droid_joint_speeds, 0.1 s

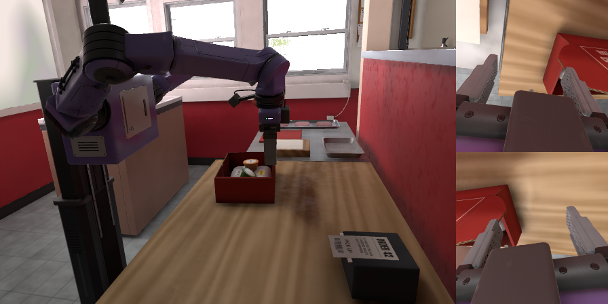R joints 127 35 50 82 -22 -87 55, 573 -192 1031, 0 21 -98, 1 -98 -21, 92. L joints 127 50 49 79 -25 -97 48, 569 324 1030, 0 -20 -98, 1 -98 20, 92. Torso joints 731. Base. Camera 603 -975 1264, -17 94 -29, 99 16 -6

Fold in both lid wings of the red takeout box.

[0.23, 0.14, -0.08, 0.49, -0.10, 0.17, 0.18, 0.00, 0.29, 0.27, -0.13, 0.58, -0.14, 0.08, 0.24, 0.00, -0.001, 0.000, 0.000, 0.00]
